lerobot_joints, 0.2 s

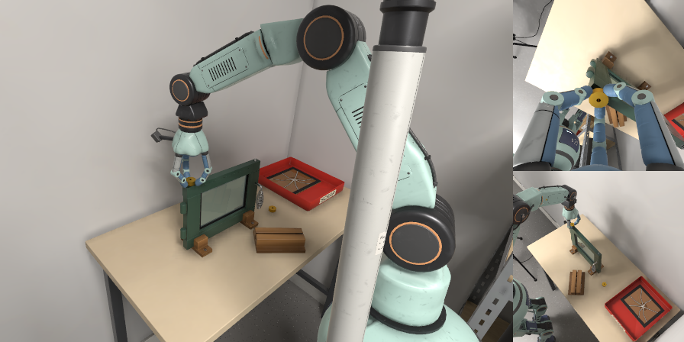R joints -30 27 88 -5 58 98, 454 269 1007, -1 0 -100, 41 -91 0, 23, tips 0 -19 146, 18 7 145, -16 12 146. Torso joints 274. Base. Camera -270 519 1450, 75 -48 -46, -48 -87 11
{"j1.pos": -30.5, "j2.pos": 26.7, "j3.pos": 88.4, "j4.pos": -4.6, "j5.pos": 58.5, "j6.pos": 98.4, "grip.pos": 16, "thumb_x.pos": 0.0, "thumb_y.pos": -18.9, "thumb_z.pos": 146.4, "index_x.pos": 18.2, "index_y.pos": 6.6, "index_z.pos": 145.5, "middle_x.pos": -16.0, "middle_y.pos": 11.8, "middle_z.pos": 146.4, "t1.pos": 274.2, "forward.pos": 0.0, "left.pos": 0.0, "turn_left.pos": 0.0}

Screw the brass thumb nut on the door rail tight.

{"j1.pos": -30.3, "j2.pos": 26.7, "j3.pos": 88.6, "j4.pos": -4.3, "j5.pos": 58.3, "j6.pos": 127.5, "grip.pos": 6, "thumb_x.pos": 0.0, "thumb_y.pos": -8.6, "thumb_z.pos": 141.3, "index_x.pos": 3.1, "index_y.pos": 7.0, "index_z.pos": 139.6, "middle_x.pos": -4.6, "middle_y.pos": 0.7, "middle_z.pos": 139.4, "t1.pos": 274.2, "forward.pos": 0.0, "left.pos": 0.0, "turn_left.pos": 0.0}
